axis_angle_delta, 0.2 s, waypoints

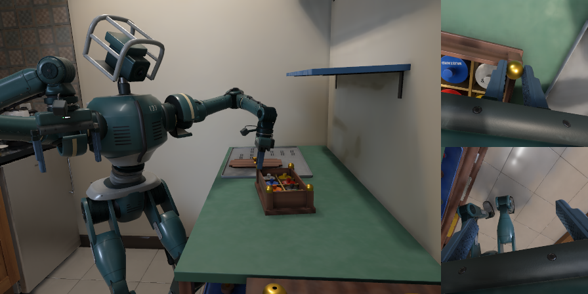R 372 -272 270, 0 0 -100, 0 -100 0, 110. L 280 429 94, -10 -13 -99, -80 59 0, 23. Base. Camera 1141 -403 443, -78 58 -22, 60 79 -5

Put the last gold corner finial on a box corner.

right position: 0.0 0.0 0.0
left position: 0.0 0.0 -0.9; gripper: 0.0
